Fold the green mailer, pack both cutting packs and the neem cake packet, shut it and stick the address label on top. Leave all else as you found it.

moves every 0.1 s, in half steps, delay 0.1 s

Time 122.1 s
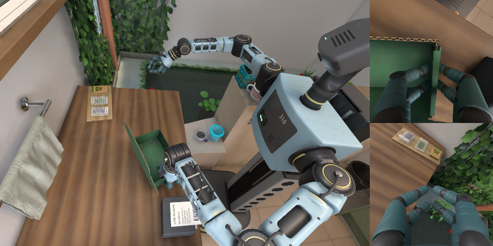C550 R480651470427568490455464582005t518488630i519510630m481510630r481490630e596601478 L515677322495600506556507417004t519514628i519494626m481492626r481513628e558611255

R435480606454600513500t500498501i500503502m500503502r500497502 L502460496t500504499i500495500m500496500r500505500
R432478614457598513500t500501500m500502501r500498501 L501434499500500500500t500510502i500485504m500486503r500510502
R433476615461590512500t500499501 L504424496t500512503i500483505m500484504r500511503e499462493
R439476607467576509500 L513428485t500508503r500509502e506466486
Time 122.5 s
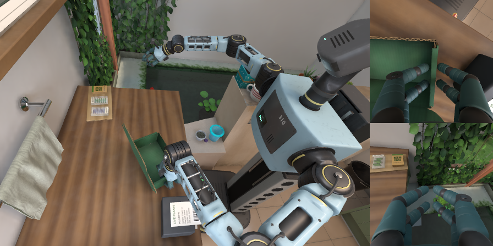C550 R470649488424564514506486599007t518488631i519511631m481511631r481489631e589601476 L515671321496600506556507418020t519521629i519485627m481485628r481519629e559609254

R446480589476560506500 L522440471
R464486556487538504500m500501500 L534456454m500496501
R481492526494520503500 L540468443
L546478438i500499500
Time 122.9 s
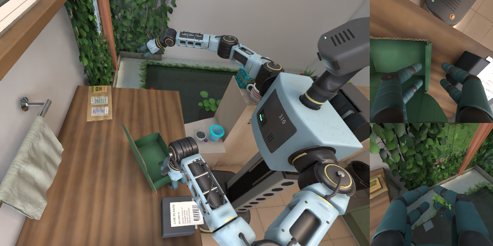C550 R462646503429564528536500593008t518487631i519512631m481512631r481488631e576601470 L518662317496600506556507418036t519527631i519474631m481474630r481526631e561604250

L549478438i500499500
R501498499 L554468455500504500500
L559452478500510500500
L566430520499516499500
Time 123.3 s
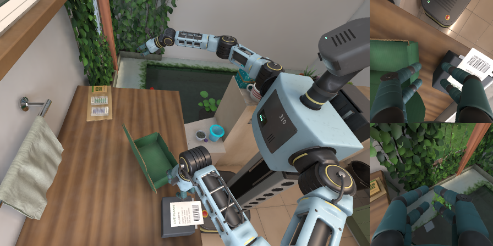C550 R461646503429564529538500592008t518487631i519512631m481512631r481488631e575602469 L525658308495600506555508417037t519527631i519473631m481473631r481526631e569602242

L569412559499522499500
Re497502497 L570400586499522499500e454460538
L567400591499522499500e445454552
L563410581500520497500
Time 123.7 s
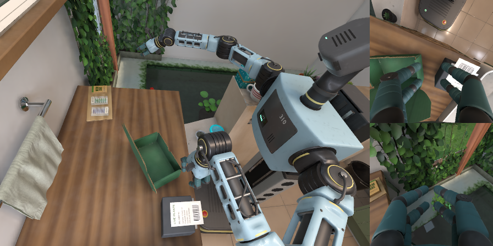C550 R461646503429564529538500592008t518487631i519512631m481512631r481488631e575602469 L536644317496600506546507412037t519527631i519473631m481473631r481526631e568598242

L553426565500516497500
L538450541
hold
hold
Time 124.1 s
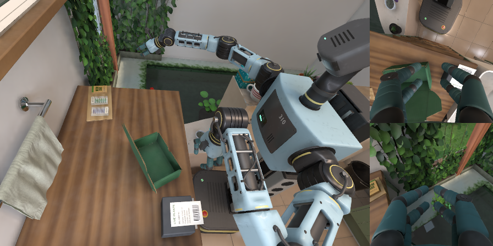C550 R461646504429564529538500592008t518487631i519512631m481512631r481488631e575602469 L543633326497600506539506408037t519527631i519473631m481473631r481526631e562592249

hold
hold
B501500501
B507499511
B517498528
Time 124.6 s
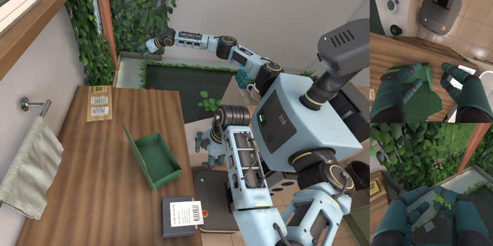C550 R461646503429564529538500592008t518487631i519512631m481512631r481488631e574602469 L544633327498600506539506408037t519527631i519473631m481473631r481526631e561592250

B527496545
B533496554
B533496553
B527497543
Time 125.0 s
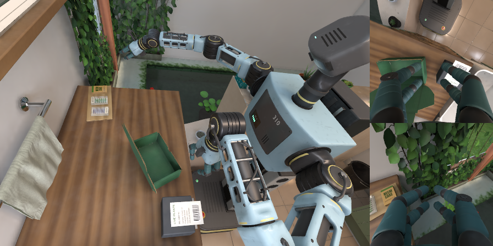C550 R435646484426564521527500596008t518487631i519512631m481512631r481488631e551602462 L537633318497600506549506413037t519527631i519473631m481473631r481526631e563592244

B515498526
L514494500500500503500
hold
hold
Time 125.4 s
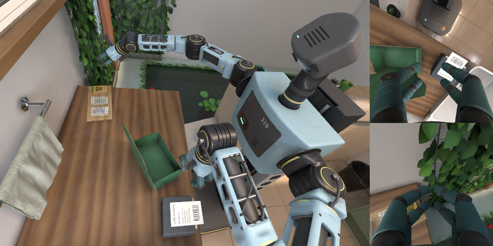C550 R416646467425564515519500598008t518487631i519512631m481512631r481488631e535602457 L532633311497600506557507418037t519527631i519473631m481473631r481526631e566591239

hold
hold
L497502497
hold
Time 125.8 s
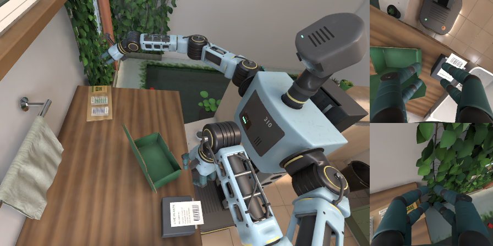C550 R417646468425564514519500598008t518487631i519512631m481512631r481488631e535602456 L533633311496600505557507418037t519527631i519473631m481473631r481526631e566592239

hold
hold
hold
hold
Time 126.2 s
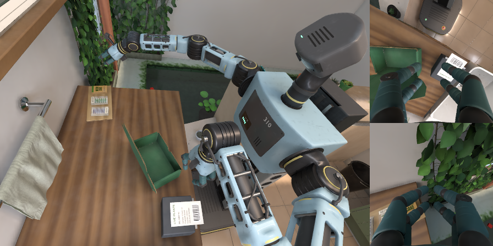C550 R418646468425564514519500598008t518487631i519512631m481512631r481488631e535602456 L533632311496600505557507418037t519527631i519473631m481473631r481526631e566592239

R503502497 L501504499
R504512499e497516497 L504514499e499516501
R504530499e497532497 L504532499e500532500
R504550499e496550496 L503550497e500552500
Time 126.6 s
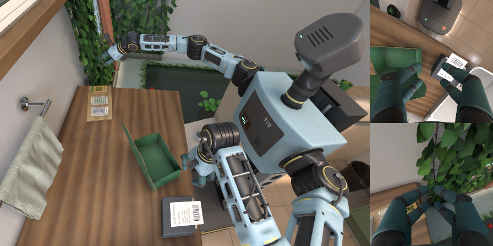C550 R417647468425564515519500598008t518487631i519512631m481512631r481488631e535603456 L533633311496600505557507418037t519527631i519473631m481473631r481526631e566592239

R501556499e496554496 L501558499e500554500
R501560499e496558496 L501562499e500558500
R503558497e497560497 L501562499e500560500
R504558499e497564497 L504562499e500562500
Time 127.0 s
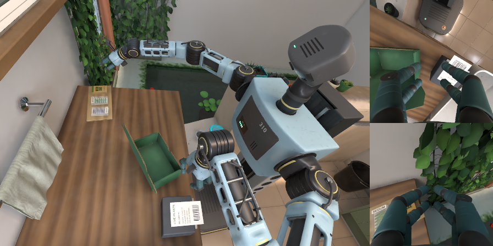C550 R417655468425564515519500598008t518487631i519512631m481512631r481488631e535610456 L533642311496600506557507418037t519527631i519473631m481473631r481526631e566600239

R504556499e497562497 L503558497e500560500
R504554499e497558497 L503554497e499556501
R503546497e497550497 L501546499e499550501
R503530497e497542497 L501532499e498540504
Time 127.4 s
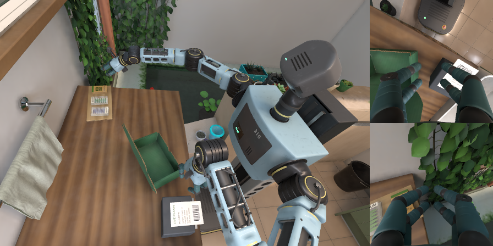C550 R417665468425564515519500598008t518487631i519512631m481512631r481488631e535620456 L533651311496600506557507418037t519527631i519473631m481473631r481526631e566609239

hold
hold
hold
hold
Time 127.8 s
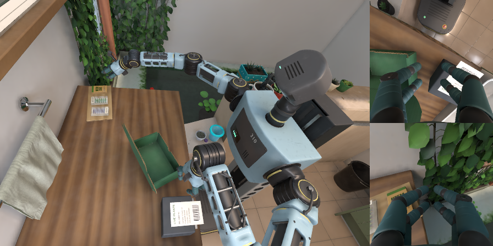C550 R417669468425564515519500598008t518487631i519512631m481512631r481488631e535625456 L533655311496600505557507418037t519527631i519473631m481473631r481526631e566614239

R501502499
R503524500
R504548499
R507562490
